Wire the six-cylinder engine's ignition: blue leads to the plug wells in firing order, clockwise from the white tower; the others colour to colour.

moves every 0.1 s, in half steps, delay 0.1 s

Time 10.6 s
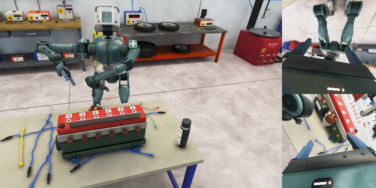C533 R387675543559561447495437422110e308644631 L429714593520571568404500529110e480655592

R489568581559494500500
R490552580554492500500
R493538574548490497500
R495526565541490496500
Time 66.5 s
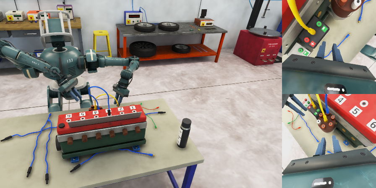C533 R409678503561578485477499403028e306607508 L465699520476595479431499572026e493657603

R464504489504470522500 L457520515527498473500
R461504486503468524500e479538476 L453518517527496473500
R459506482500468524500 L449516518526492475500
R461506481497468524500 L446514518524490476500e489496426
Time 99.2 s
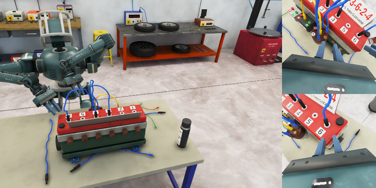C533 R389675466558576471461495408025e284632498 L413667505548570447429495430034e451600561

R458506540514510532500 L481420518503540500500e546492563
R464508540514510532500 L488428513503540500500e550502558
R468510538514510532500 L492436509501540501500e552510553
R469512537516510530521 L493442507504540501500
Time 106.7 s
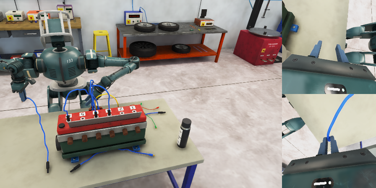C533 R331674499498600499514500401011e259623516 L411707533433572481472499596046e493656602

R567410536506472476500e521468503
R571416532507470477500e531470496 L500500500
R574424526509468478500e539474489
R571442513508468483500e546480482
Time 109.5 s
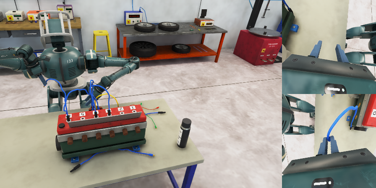C533 R362655505521597515559500419011e278617508 L411707533433572481472499596046e493656602

R500518500e497500500
R500510500
R500504500
hold
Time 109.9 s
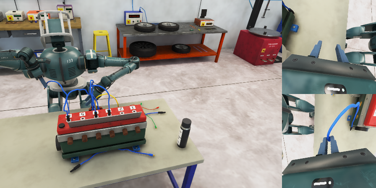C533 R362657505521597515559500419011e278617508 L411707533433572481472499596046e493656602

hold
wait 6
R483496509500496500500
R466492520500492500500
R446486533500490500500
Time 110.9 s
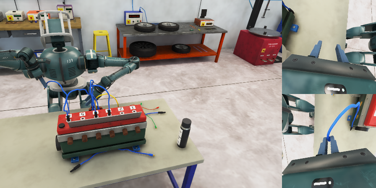C533 R360657506520597515560500420011e275618508 L411707533433572481472499596046e493656602

R438484539500488500500
R437478543500486500500
R443474545500486500500e455502529
R456472543500488500500
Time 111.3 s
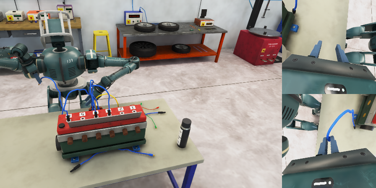C533 R348653515519597517567499426011e264620514 L411707533433572481472499596046e493656602

R469472537500490500500
R480478528501494501500
R487484521501496501500
R492490512
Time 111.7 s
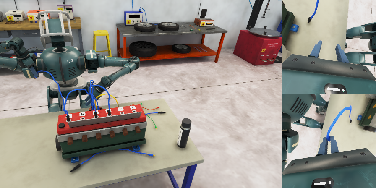C533 R342648522518597518571500430011e261619517 L411707533433572481472499596046e493656602

R496494504500498500500
hold
hold
hold
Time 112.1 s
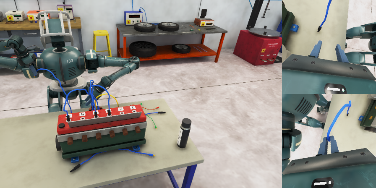C533 R341647523518597518572500431011e261619517 L411707533433572481472499596046e493656602

hold
hold
hold
L491506489496500496500
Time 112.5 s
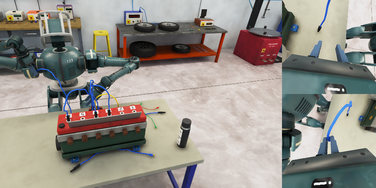C533 R341647523518597518572500431011e261619517 L411707533433572481472499596046e493656602

L480514474488500492500
L470522459481500488500e496494442
L463528448475500486500e493494424
L456536441475500486500e490500410
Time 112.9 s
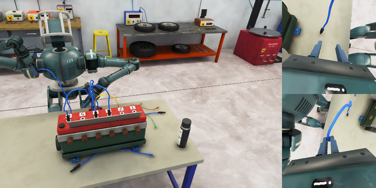C533 R341647523518597518572500431011e261619517 L406710527438574474472510596046e492655591

L452542443478500488500e485508409
L457544456484500494500
L463540469
L472534480
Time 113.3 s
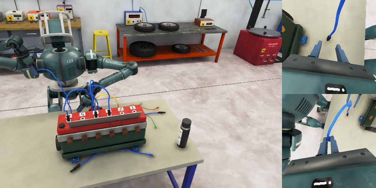C533 R341647523518597518572500431011e261619517 L397719517443574464474525593046e488659575

L479524487
L490514493
L497506497
hold
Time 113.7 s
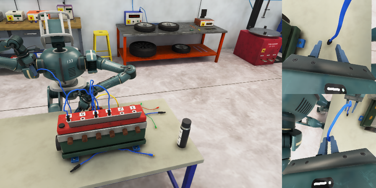C533 R341647523518597518572500431011e261619517 L393723515443574464474525593046e486661571

hold
hold
L493512496499500501481
L484522491500502503500
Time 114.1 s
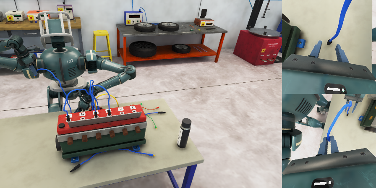C533 R341647523518597518572500431011e261619517 L393724514442573464474525593045e486662570

L479528487500502503500
L481526488
L487518491
L491510495
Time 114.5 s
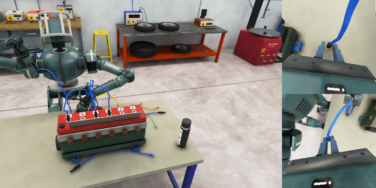C533 R341647523518597518572500431011e261619517 L389729512441573465474525593027e484666566

L496504496
L499502499
hold
L500500500499500501473
hold
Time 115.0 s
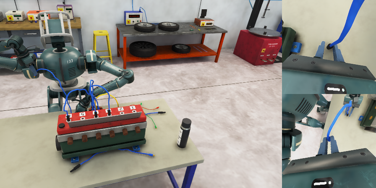C533 R341647523518597518572500431011e261619517 L388730512441573464474525593027e483666565

hold
hold
hold
hold
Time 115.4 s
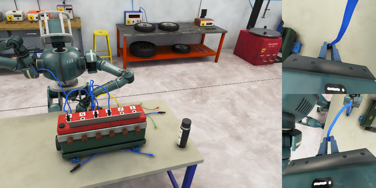C533 R341647523518597518572500431011e261619517 L388730512441572464474525593014e483667565

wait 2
R518506495503508497500 L513488509503494500500
R538514491505518494500e512492492 L531474520504490501500
R555522487507526493500e521490489 L548452527504488504500
R563524487505530491500e522492488 L558434528504490504500
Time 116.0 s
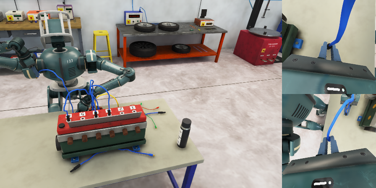C533 R348649521523596519564500423011e264618515 L394725515442572462468523592014e487663573

R560524487507530490500e522496488 L562420524506496505500
R550518489505528491500 L563410517505502507500
R542516492505524491500 L561404510503508508500
R539514492502522491500 L558402507502512510500
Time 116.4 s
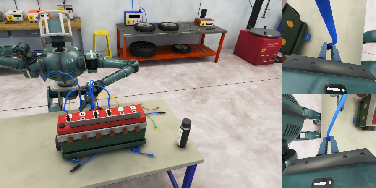C533 R359653519532593518548500412011e268617513 L407707518439571464467519593014e492654591

R536514492502522491500 L558402504502514510500
R535512494504522493500 L558400504502514510500
R534514493504522493500 L558400501502514510500
R535514491501522493500 L559402500502512507500
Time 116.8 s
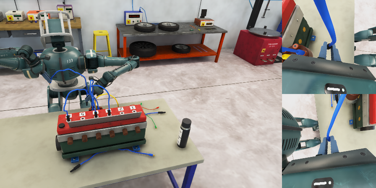C533 R366656517540591514533500406011e270617512 L419686519431567471475515596014e493653601

R538514491501522493500 L562402497502508507500
R541514494502522491500e518486500 L562404494503504506500
R543516491504524490500 L565408488504500504500e498476493
R548518489501526490500 L569410484503494503500
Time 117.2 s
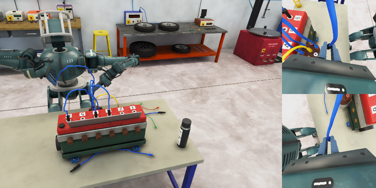C533 R375660515547588508517500402011e274615511 L432666518428564475477512597014e492649601

R552520487501530490500 L574414478504484501500
R557522487499532489500 L575420473506476500500
R559522486501532487500 L572432465506468497500
R557522487501532487500e549466509 L570446461506464497500
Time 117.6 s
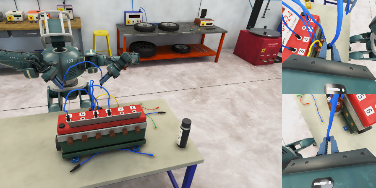C533 R386664512554584497496500400011e282610511 L448650512432565466463509592014e492645598

R555520487499532489500 L567464458506462497500
R552518487497530489500 L564478456506460497500
R549518488497530489500 L560496452504460498500
R546518488497530489500 L557512449506460500500
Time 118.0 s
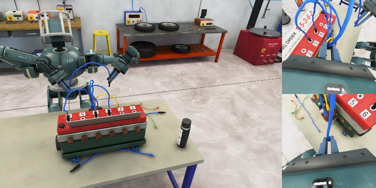C533 R397668509558580484474500403011e293602514 L461644503445568452439506579014e491642595

R543518488498528490500 L555530448504460501500
R542516486498528490500e570460542 L552542445504460501500e500500494
R542516486495528490500e576464547 L549556442503460503500e500502494
R545516486495528490500e579474544 L548562441503460503500
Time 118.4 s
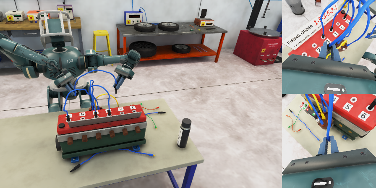C533 R406672507559575470456500410011e308594522 L472653492460570441419503559014e491642593

R555522477495528490500 L546570440503460503500
R565526467497526492500 L541568443503464503500
R569530460497518494500 L526552456501476501500
R566528457e569534487 L508532473501488501500
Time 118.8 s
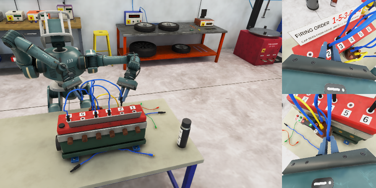C533 R419677500557571458441500419011e325596524 L480666480473571434407500538014e491644589

R552522463 L499518486
R537514474 L498510493
R519508488 L498504496
R507502495
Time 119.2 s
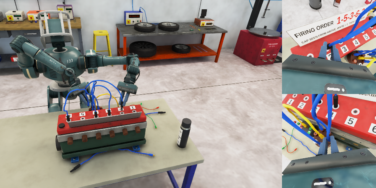C533 R427680495557571458440500420011e333601522 L480669478474571434407500536014e491644588

R501500499
hold
hold
hold
R500502503499502499500 L501506499504500498500
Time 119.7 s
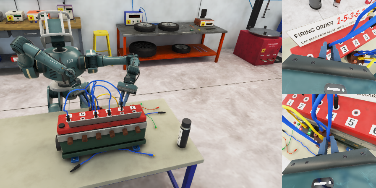C533 R427681494557570458441500420011e333601522 L480669478474571434407500536014e491644587

R503506506497500497500e501508493 L503512497507500498500
R503508506497500497500e501514484 L501516496508500497500
R503508503e498514482 L500518497
R501508501 L500514500
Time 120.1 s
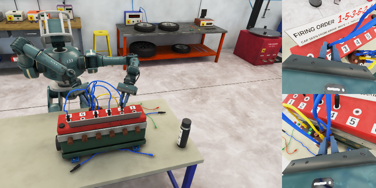C533 R428682495558569456440499420011e333603520 L480671477476574438407500536014e490644585

R501510501 L501512501
R500510500 L500510500
R499510499 L500510500503500500500
R500512500501500501500 L500514500
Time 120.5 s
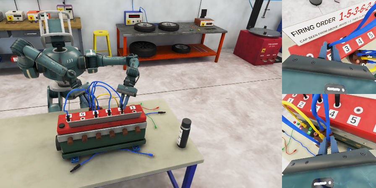C533 R428683495558569456440499420011e334604519 L480674477476574438407500536014e490645585

R500514500 L500518500503500500500
L501518501
R499510501 L501510501
hold
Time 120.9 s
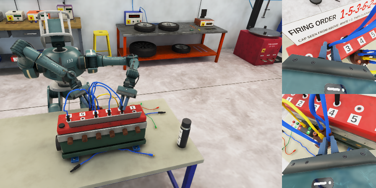C533 R428685495558569456440500420011e334605518 L480675477476575438407500536014e490645585

hold
R499510501503500503500 L501514501
R497514503504500504500 L501522501503500500500
R497518503 L503528500506500500500
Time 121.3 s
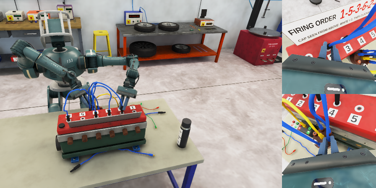C533 R428685495558569456440500420011e334605518 L480676477476575438407500536014e490646586

R497522503503500506500 L503530500
R499524504505500507500 L503534500508500500500
R499528504 L504538501508502500500
R499532504506498508500 L504546501511502499500
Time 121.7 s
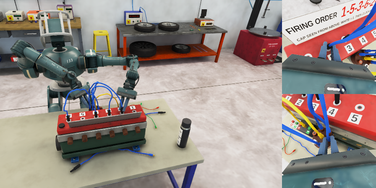C533 R428686495557570456440499420011e335606518 L480678477476576439407500536014e490646584

R499534504e505520486 L504540501e498500493
R499534504e502524480 L504550501
R499538504e503526479 L504556501511500499500
L504558501
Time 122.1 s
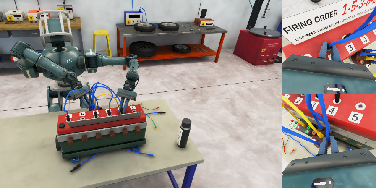C533 R428687495557569456440499420011e334608515 L480679477476576439407500537014e490646584

hold
hold
R500532503507500507500 L504546501508500500500
R499524501504500504500 L503534503504500501500
R499516501503500503500 L503524503501500501500
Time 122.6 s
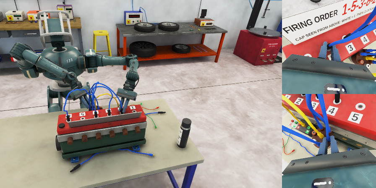C533 R428687495558569456440499420011e334609514 L480679477476576439407500537014e490646585

R499508501503500503500 L501514501500500500500
R500504500501500501500 L501506501500500500500
R500500500 L501502501
R500496500500500500500 L501498501499498501500
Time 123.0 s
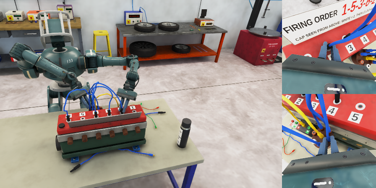C533 R428687495558568456440499420011e333608514 L480679477476575438407500537014e490646585

L500494503
R499494501
L500494503497500500500
hold
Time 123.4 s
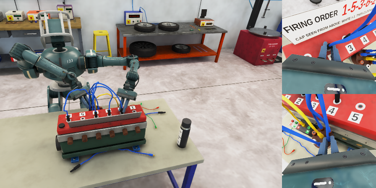C533 R428687495558569456440499420011e333608515 L480679477476575438407500536014e491646586

hold
R499498501500500500500 L499498501500500500500
hold
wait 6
R500500500500500500511 L500498500500500500510
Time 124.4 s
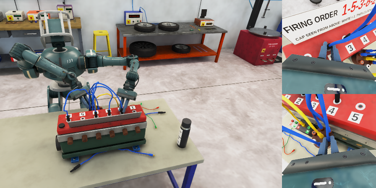C533 R428687495558569456440499420011e333608514 L480679477476575438407500536014e491646586

hold
hold
hold
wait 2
R479486514499500499500 L505496515499500501500
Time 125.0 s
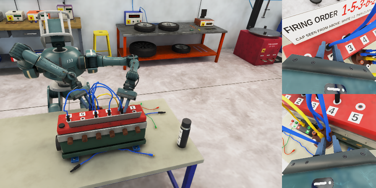C533 R428686495558569456440499420022e333608514 L480679477476575438407500536024e490646586

R458470529 L512490532
R434454546 L518484549
R424452555501500501500e431448526 L520486558501502499500
R419460557504496504500e427450531 L523490567507504495500
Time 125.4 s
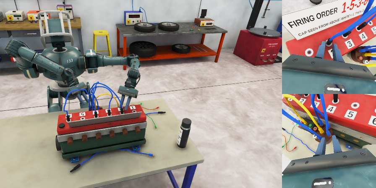C533 R419680502558568456440499420022e322600518 L483677484476574438407500536024e492647594

R426476552506492511500 L521490570514508494500
R445506537511490518500 L513494563523514489500
R467530522515488522500 L500502557530516487500
R477542514515484525500 L486510560533518484500
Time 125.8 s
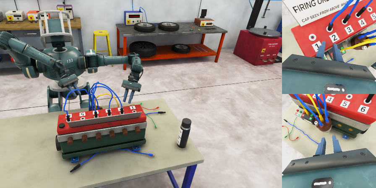C533 R405677512555575463445499417022e313596520 L486675498476583449410501543024e492647599

R475542513515484525524 L468518571534518483522
R470542519514484526500 L447524579530518481500
R466542520513484525500 L433532574526516483500
R464542522511484523500 L423542541518516489500e499494501
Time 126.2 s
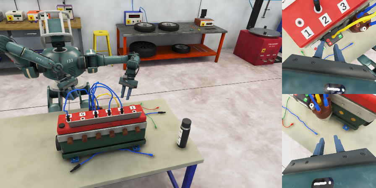C533 R400686515543587477455499411041e312601514 L478679513482594471416501554040e492647602

R463540520511486523500e502520480 L419548503511516494500e499490477
R459534522510488522500 L429544492508516497500
R456526525507488522500 L444536503508516497500
R463516523507490517500 L464522516507512495500
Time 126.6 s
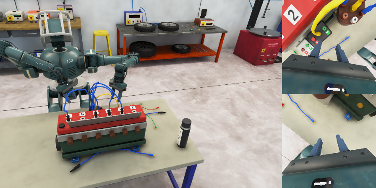C533 R392693519531594488464500407046e311605511 L463688516485597481423500564046e492646597

R472508516503494511500 L481510518505508494500
L494504513
R496500502500500503500
R500500500501500501500
